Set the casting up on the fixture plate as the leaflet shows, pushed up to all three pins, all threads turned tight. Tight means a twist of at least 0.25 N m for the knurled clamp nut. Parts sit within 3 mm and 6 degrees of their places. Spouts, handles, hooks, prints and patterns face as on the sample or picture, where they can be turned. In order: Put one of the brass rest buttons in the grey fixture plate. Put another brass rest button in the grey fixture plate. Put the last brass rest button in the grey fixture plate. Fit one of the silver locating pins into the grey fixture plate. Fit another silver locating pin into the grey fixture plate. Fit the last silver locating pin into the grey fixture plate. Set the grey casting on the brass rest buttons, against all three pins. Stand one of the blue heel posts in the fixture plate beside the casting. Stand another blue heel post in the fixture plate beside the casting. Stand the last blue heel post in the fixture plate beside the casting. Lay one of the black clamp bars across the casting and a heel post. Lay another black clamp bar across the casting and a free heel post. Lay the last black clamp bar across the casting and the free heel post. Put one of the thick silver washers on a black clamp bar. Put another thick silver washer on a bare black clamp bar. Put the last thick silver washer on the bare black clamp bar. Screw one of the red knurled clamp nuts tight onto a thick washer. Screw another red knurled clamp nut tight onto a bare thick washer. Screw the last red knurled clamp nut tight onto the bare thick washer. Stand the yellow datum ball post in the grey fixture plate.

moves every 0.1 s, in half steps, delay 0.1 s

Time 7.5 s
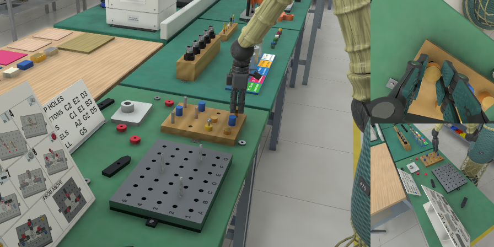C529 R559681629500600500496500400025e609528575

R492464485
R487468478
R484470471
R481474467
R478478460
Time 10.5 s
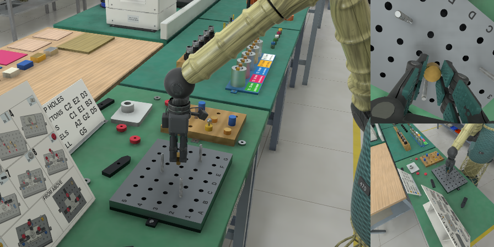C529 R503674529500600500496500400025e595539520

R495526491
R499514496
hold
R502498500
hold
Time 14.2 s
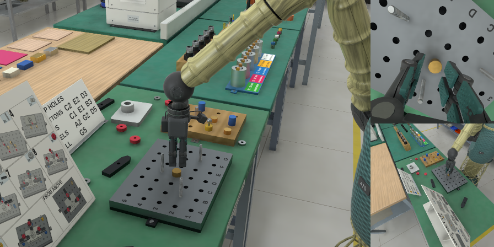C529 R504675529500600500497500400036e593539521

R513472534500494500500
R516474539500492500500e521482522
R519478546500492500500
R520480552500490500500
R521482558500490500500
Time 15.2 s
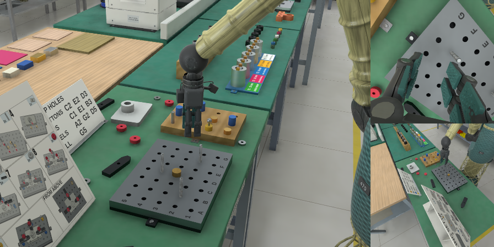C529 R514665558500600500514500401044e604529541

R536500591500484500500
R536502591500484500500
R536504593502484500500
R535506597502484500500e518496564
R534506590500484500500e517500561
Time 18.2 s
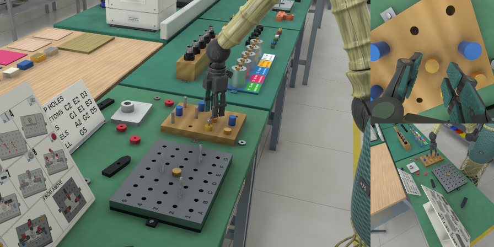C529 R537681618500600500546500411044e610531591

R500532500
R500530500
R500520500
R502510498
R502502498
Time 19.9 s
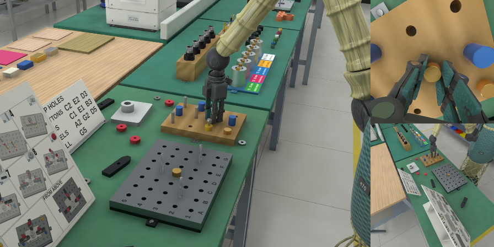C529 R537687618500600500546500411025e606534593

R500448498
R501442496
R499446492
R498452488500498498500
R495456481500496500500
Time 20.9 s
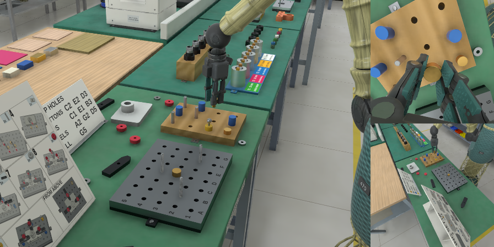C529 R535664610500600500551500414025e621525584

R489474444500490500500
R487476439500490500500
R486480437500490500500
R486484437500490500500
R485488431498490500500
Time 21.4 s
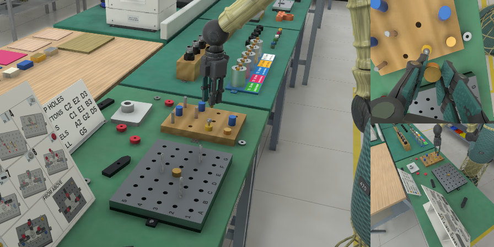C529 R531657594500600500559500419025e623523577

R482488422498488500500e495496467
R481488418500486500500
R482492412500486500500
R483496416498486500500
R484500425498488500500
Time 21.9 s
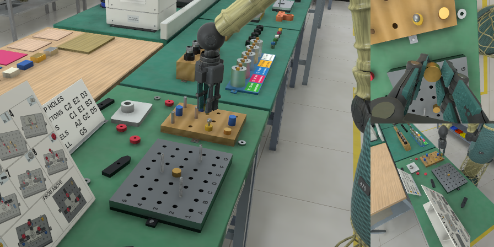C529 R527654573500600501568500427025e621522567

R485504431498490502500
R486506435500490502500
R488508437500490500500
R487512441498490500500
R486518445498490500500
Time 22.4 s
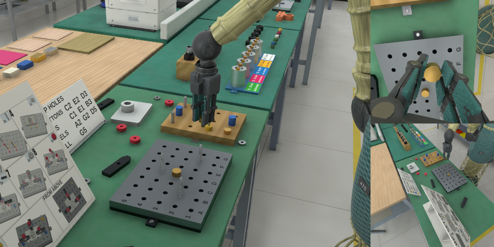C529 R522655554500600501575500434025e617523559

R488522449500490500500
R491526454500492500500
R492528458500492502500
R493532465498492502500
R495536471498492500500
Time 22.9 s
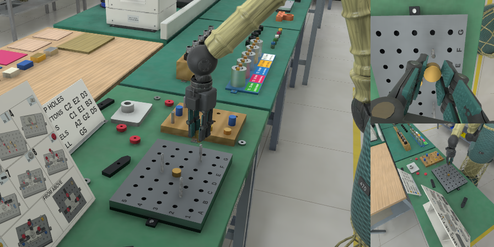C529 R519662541500600501581500441025e610526554

R496538477500494500500
R497542481500496500500
R498544486500496500500e468516485
R498546489e468516485
R499542494e471516491
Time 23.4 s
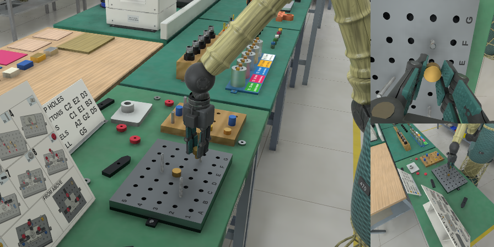C529 R518673535500600500584500446025e601530550

R501534496e476514496
R502518500e488506498
R500506500e496502499
hold
hold
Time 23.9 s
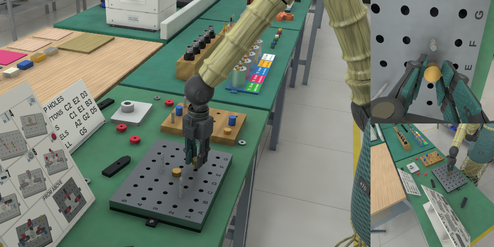C529 R518681534500600500584500446025e596533549

hold
R500498498
R498500498
hold
R498502498
R500506498
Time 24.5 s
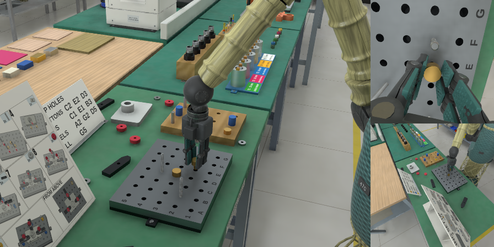C529 R517681534500600500584500446025e595533549

R500508500
R500510500
R500510500
R502510498
R500508498
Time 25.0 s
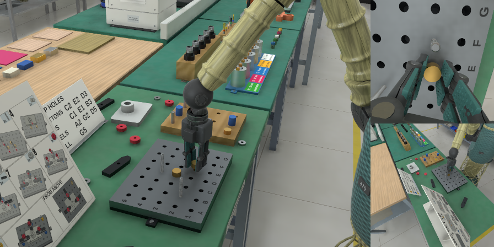C529 R517684534500600500584500446025e594534549

R500508500
R500510500
R500510500
R500510498
hold
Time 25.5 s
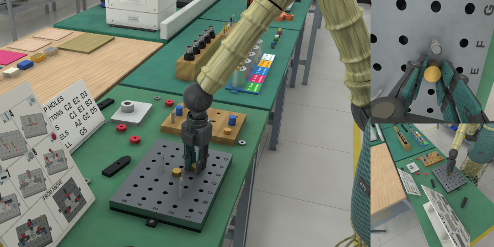C529 R517686534500600500584500446025e592535548

hold
hold
R500500500500498500511
hold
R500498500
hold
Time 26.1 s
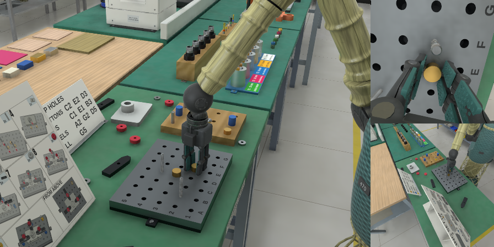C529 R517687534500600500585500447037e591535548

R500490498
R500480498
R502460500
R502444500
R500440500
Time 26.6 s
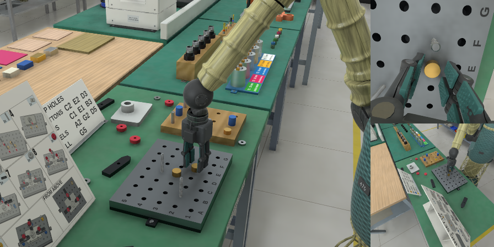C529 R517682534500600500585500447037e595533549

R502446500
R503458507
R508470515e525488508
R512478526e524488514
R517482533500498500508e523488524
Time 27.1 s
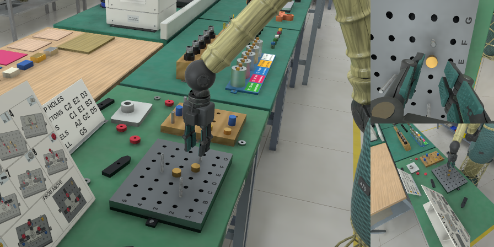C529 R518669535500600500585500447037e604528552

R523486544500496500500e525488532
R528490555500496500500e526490539
R534496566500494500500e529492547
R538500577500492500500e530492553
R543506586500492500500
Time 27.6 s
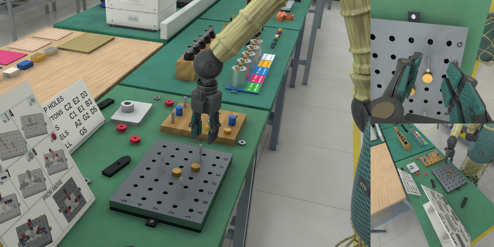C529 R525666549500600500586500450045e611525561

R544510590500492500500
R546514592500492498500
R546516592502492498500
R543518588502492500500
R542520582502492500500
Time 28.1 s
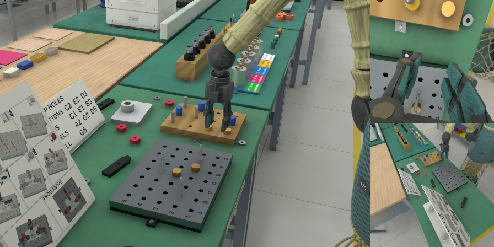C529 R537669573500600499590500456045e620524579

R535522570502494500500e515504531
R531522562502496498500e505502509
R523522546502496498500e497502506
R519524535e492504511
R512526526e486506510
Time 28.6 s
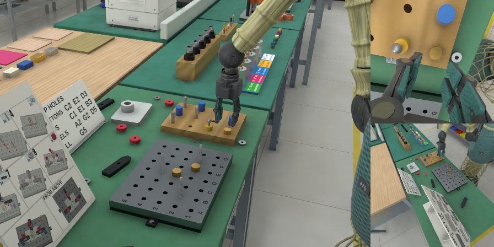C529 R546675592500600500592500461045e624526588

R506524515500500500500e485506506
R503514505
hold
hold
hold
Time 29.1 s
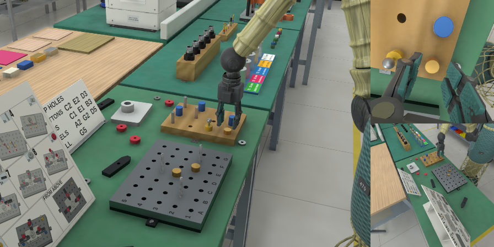C529 R548680596500600500592500462045e621527590

R498508498
R498516498
R500526498
R500530498
R500528498
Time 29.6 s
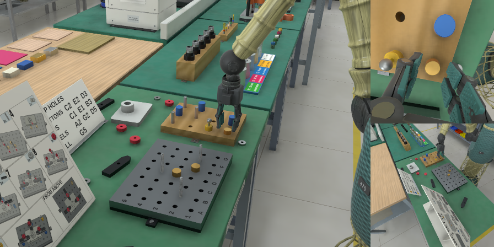C529 R548683595500600500592500462045e618528590

R500520500
R502510500
hold
R500500498
R500500498500500500474
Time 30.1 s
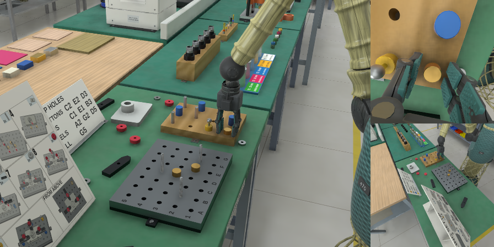C529 R548688595500600500592500462045e614530591

hold
hold
hold
hold
hold
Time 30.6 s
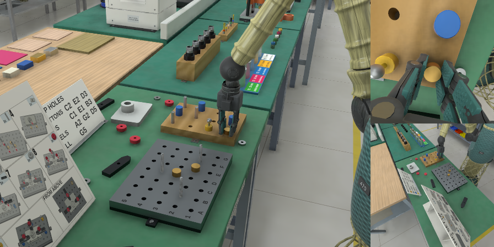C529 R548688595500600500592500462025e614530591

R500498500500500500504
R500496500
R500492498
R500480498
R500466498
R500454498
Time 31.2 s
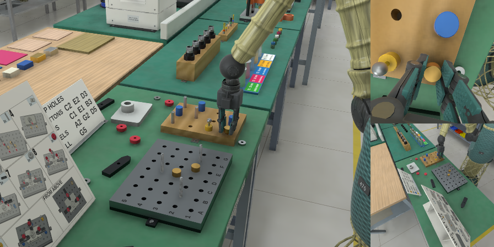C529 R548685595500600500592500462026e616529591

R501450496
R495452491e528482466
R492458487e514480435
R489462478500498500500e505482428
R488464472e504484434
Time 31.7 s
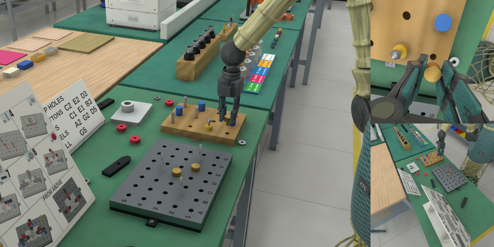C529 R547673593500600500592500462026e624524583

R487468468500498500500e505488444
R485472465500498500500e505494456
R480474458500496500500
R478476450
R476480446500498500500
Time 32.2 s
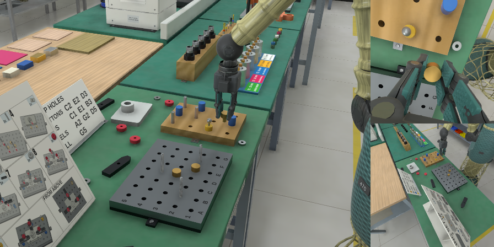C529 R542665583500600500594500465026e626521569

R475484441500496500500
R468486432500496500500
R465488426498496500500
R466492422498496500500
R466494424500496502500e480504458
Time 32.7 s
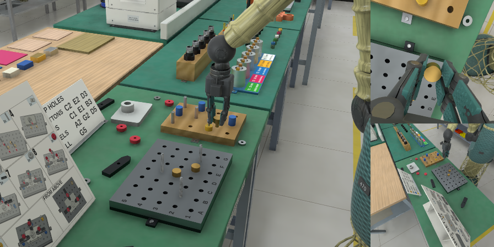C529 R534661565501600500595499468026e623521560

R466496422500496502500e477506454
R463496417498494500500e474510457
R464502417498494500500e472512461
R464504421
R465506426500496502500
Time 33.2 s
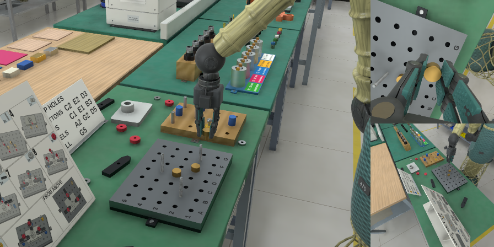C529 R524661543500600500596500472026e616524547

R467510426500494500500
R470512433
R475514443498496500500
R478518448
R477520452500498502500
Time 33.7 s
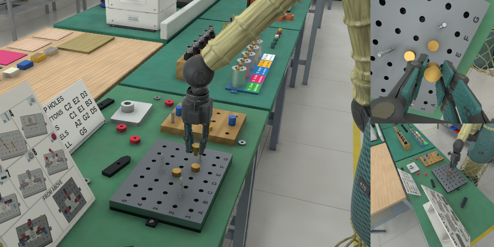C529 R516664525501600500597499476026e608528538

R479524456500498502500
R484526461
R487528468500498500500e475518476
R490532474500498500500e475518478
R491534478e474516484
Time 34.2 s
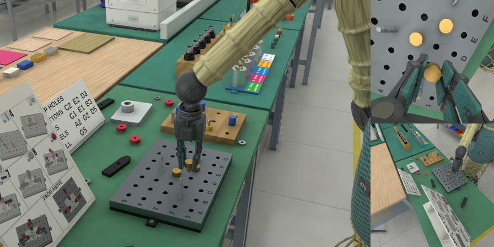C529 R511671514500600500597500478026e600533531

R494536485500498502500e476516488
R495534491e477514492
R499530496e481514495
R500518498e488508498
Re496504499
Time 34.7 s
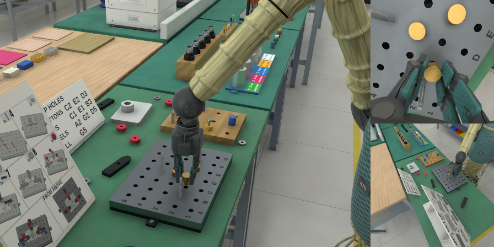C529 R510680511500600500598500479026e594537527

hold
hold
hold
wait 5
R500500500
R500504500
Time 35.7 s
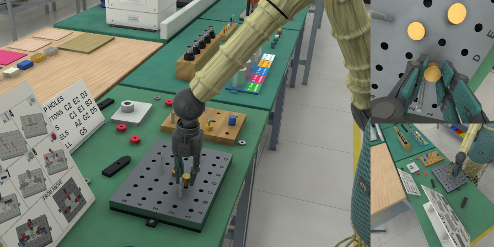C529 R510681511500600500598500479026e593537527

R500508500
R500510500
R500510500
R500510500
R500510500
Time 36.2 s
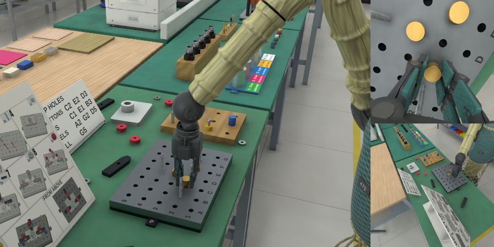C529 R510683511500600500598500479026e592538527

R500508500
R502508500
R502508500
R500510500
R500508500500500498500
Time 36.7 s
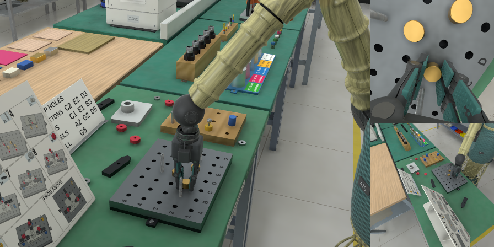C529 R510686511499600500598500479026e590539527

hold
hold
R500500500500500500511
R500498500
hold
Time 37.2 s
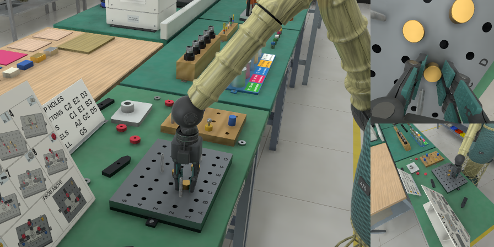C529 R510687511500600500598500479036e589540527

hold
R502492500
R500482500
R500470502e520488499
R501464506e524484502
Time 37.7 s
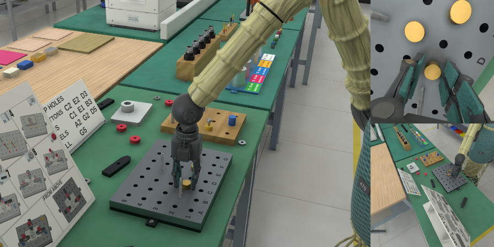C529 R510684512500600500598500479037e590539528

R500462512
R499466518
R500468526
R501470535500500500493
R501470545
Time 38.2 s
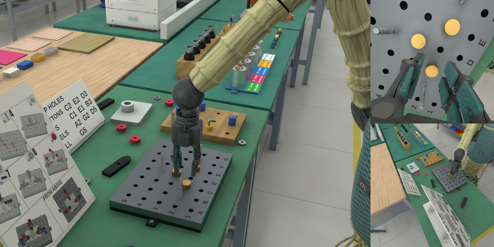C529 R510674517500600500598500479037e596535531

R497472554
R498476562
R499480569e510490538
R501482573e510490538
R500484577e509492544
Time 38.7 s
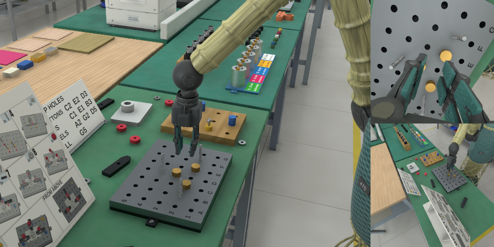C529 R510668533500600500598500479030e599531541

R499488585e506494552
R497490597e505496556
R498490603e505496559
R497492607e504498563
R499494609e502500563
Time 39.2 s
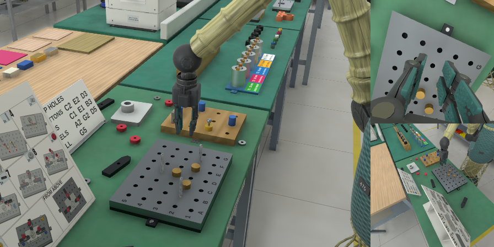C529 R509665559500600500598500478030e601530556

R499496611e502504561
R499496611e502506561
R497494609e502508561
R497494609e502508561
R499496609e502512561
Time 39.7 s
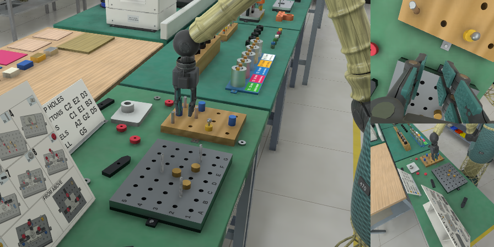C529 R509663589500600500598500478030e602531575

R499498609500500500500e503514559
R497500609e501516559
R496500605e499518557
R499504597e498518552
R500506589e498518548
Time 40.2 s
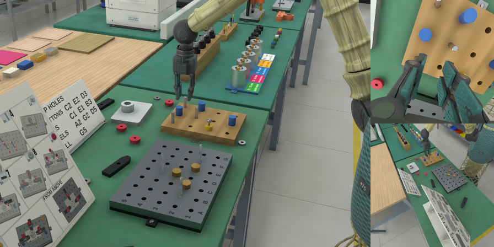C529 R508664619501600499598499478030e602535592

R498508579e495518542
R498512566
R499514555
R499518544
R499520534
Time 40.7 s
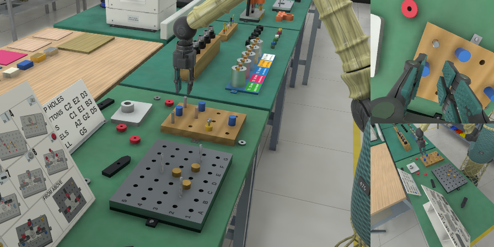C529 R508667638501600499598499478030e601541604

R501522522
R500520512
R501512504
hold
hold
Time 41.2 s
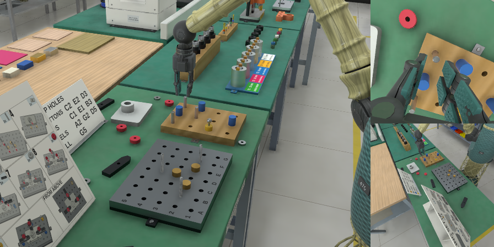C529 R508672643501600500598499478030e599544608

hold
hold
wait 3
R502510498
R505522497
R504538499
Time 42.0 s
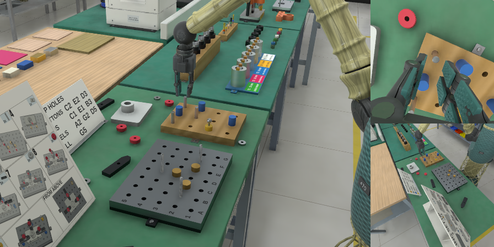C529 R508673643501600500598499478030e599544608

R502544498
R500540498500500502500
R500528498
R502514498
hold
